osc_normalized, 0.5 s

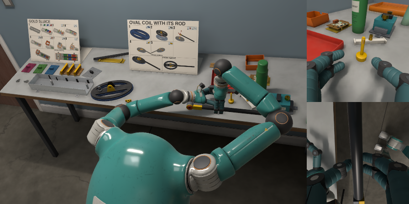R 473 -117 162, -4 9 -100, -92 -38 0, 12, tips 0 -16 144, 12 13 146, -12 13 146. L 649 -44 47, 64 -69 -34, -73 -68 1, 47, tips 0 33 145, 12 -31 147, -12 -31 146. Base. Camera -461 -550 1234, 55 47 -69, 52 -84 -16

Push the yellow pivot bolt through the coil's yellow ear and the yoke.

[0.000, 0.000, 0.000, 0.000, 0.000, 0.000, 0.99, 0.000, 0.000, 0.000, 0.000, 0.000, 0.000, 0.000, 0.000, 0.000, 0.093, -0.187, -0.099, 0.001, 0.001, 0.013, 0.26, 0.000, 0.000, 0.000, 0.000, 0.000, 0.000, 0.000, 0.000, 0.000, 0.000, 0.000, 0.000]
